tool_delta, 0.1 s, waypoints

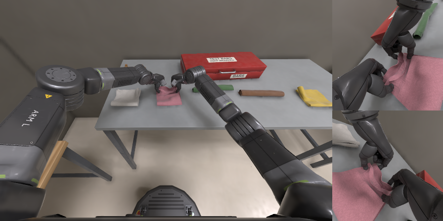R 56 510 594, -7 99 12, -49 -14 86, 11, tips 15 28 124, 15 65 125, 7 44 74, -10 40 66, -21 39 59. L -36 510 593, 6 99 12, -48 14 -87, 11, tips 15 -28 124, 16 -65 125, 6 -44 74, -10 -40 66, -21 -39 59. Base. Head 0 49. Camera 1397, 0 77 64, 100 0 0

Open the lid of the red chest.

R498503499497499501503t500497500i500503500m500500499r500500499l501500499 L498497499503500499504t500504500i499496500m500501499r500500499l500500500 B500500500
